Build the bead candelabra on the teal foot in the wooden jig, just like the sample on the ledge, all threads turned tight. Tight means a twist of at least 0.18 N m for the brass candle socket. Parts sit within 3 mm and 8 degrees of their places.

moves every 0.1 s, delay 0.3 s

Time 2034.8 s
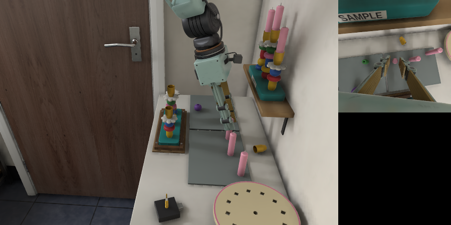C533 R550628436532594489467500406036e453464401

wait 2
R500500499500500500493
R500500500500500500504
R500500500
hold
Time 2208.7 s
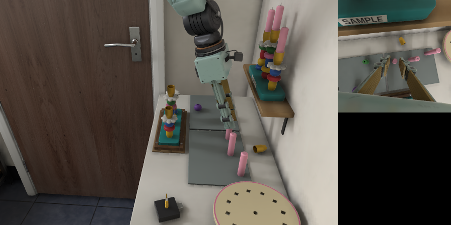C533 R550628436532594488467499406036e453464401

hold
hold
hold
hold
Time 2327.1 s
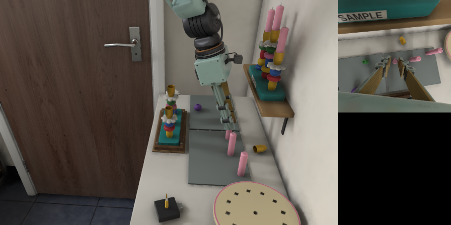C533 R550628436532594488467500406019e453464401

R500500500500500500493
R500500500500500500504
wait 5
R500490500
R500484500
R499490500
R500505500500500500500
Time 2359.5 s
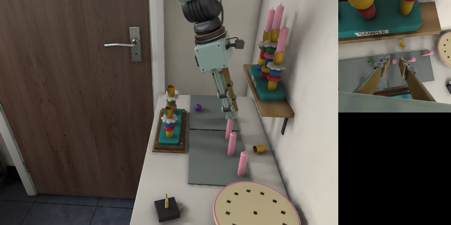C533 R549616436533594489467500406036e449456399

hold
hold
R500515500
R500530500
R501533500
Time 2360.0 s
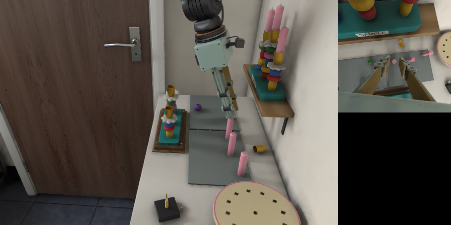C533 R549616436532594489467500406036e449456399

R500522500
R500509500
hold
hold
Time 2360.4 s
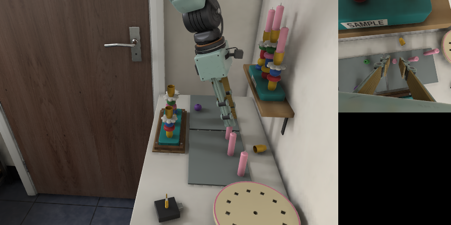C533 R550627436532594489467500406036e453463401

R500500500500500500478
hold
hold
hold
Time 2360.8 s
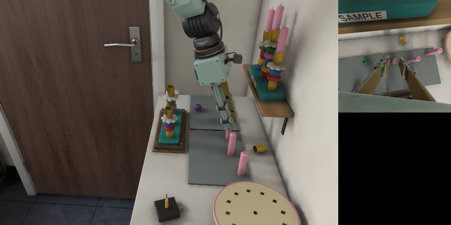C533 R550628436533594489467500406036e453464401

hold
hold
hold
R500500500500500500493
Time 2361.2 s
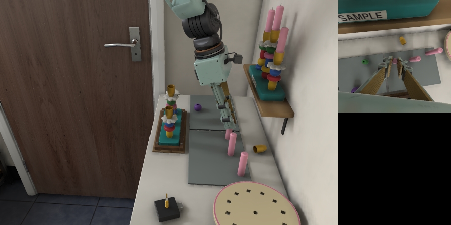C533 R550628436532594489467500406018e453464401

R500500500500500500504
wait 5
R500491500
R500484500
R499490500
R500504500
R501511500
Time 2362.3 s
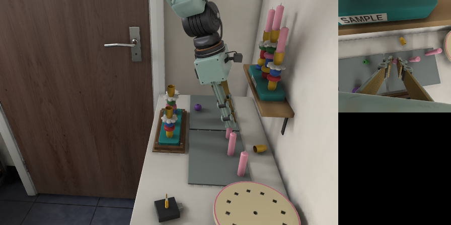C533 R550624436533594489467500406018e452462401

R501510500
hold
R500503500
hold
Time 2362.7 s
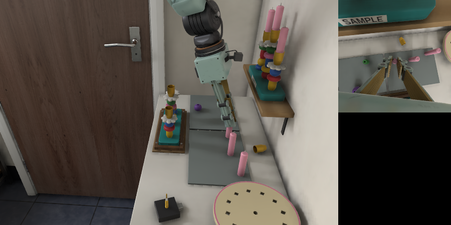C533 R550628436532594488467500406018e453464401

hold
R500500500500500500511
hold
hold
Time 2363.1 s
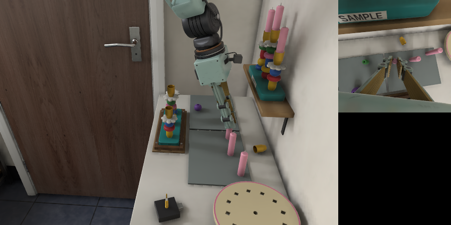C533 R550628436532594489467500406018e453464401

hold
hold
hold
R500483500
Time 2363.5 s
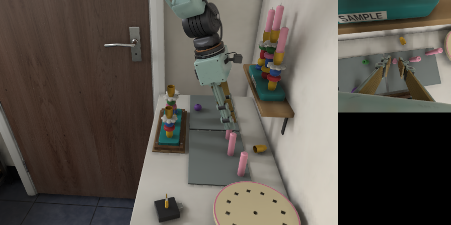C533 R550628436533594489467500406030e453464401

R499468500500500500506
R498466500
R500480500500500501500
R500493500
hold
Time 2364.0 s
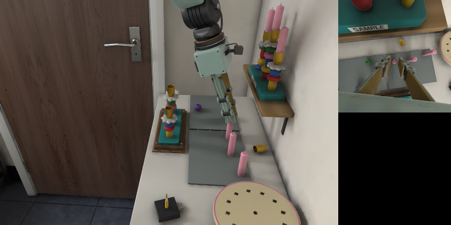C533 R549617436533594489467501406036e449457399

hold
hold
hold
hold
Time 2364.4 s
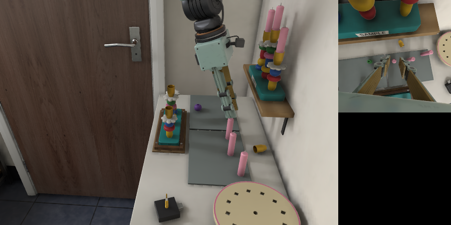C533 R549616436532594489467500406036e449456399

R501516500
R501530500
R501533500
R500522500
R500510500
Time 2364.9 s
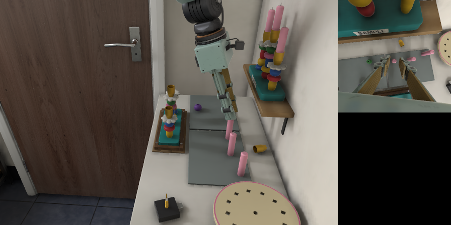C533 R550622436532594489467500406036e451460400

hold
hold
R500499500500500500478
hold
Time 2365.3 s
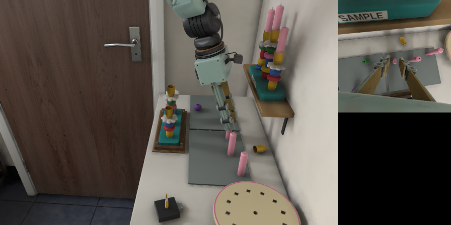C533 R550628436532594489467500406036e453464401

hold
hold
hold
hold
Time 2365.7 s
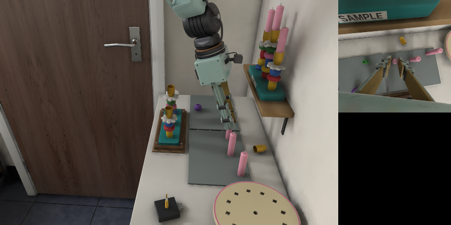C533 R550628436532594489467500406019e453464401

R500500500500500500493
R500500500500500500504
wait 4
R500491500
R500484500
R499490500
R500504500
R501512500
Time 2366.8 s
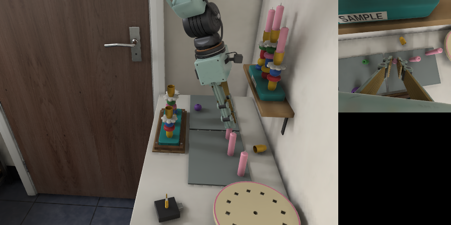C533 R550626436532594489467500406018e452462401

R500510500
R500506500
hold
hold
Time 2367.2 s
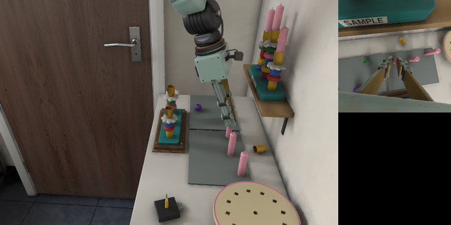C533 R550627436532594488467500406018e453464401

hold
R500501500500500500511
hold
hold
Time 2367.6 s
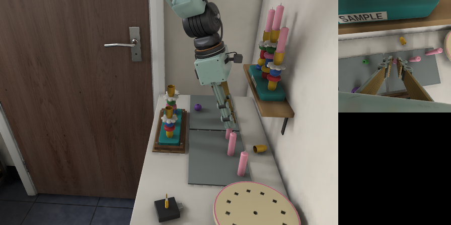C533 R550628436532594489467500406018e453464401

hold
hold
hold
R500483500
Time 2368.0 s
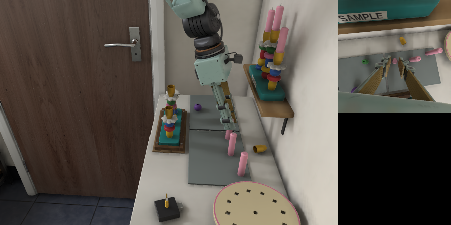C533 R550628436532594489467500406030e453464401

R500467500500500500506
R499467500
R499481500
R500494500
R500496500
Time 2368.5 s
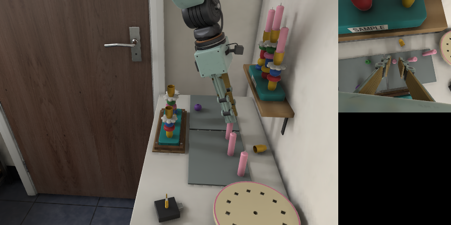C533 R549617436533594489467500406036e449457399

hold
hold
hold
hold
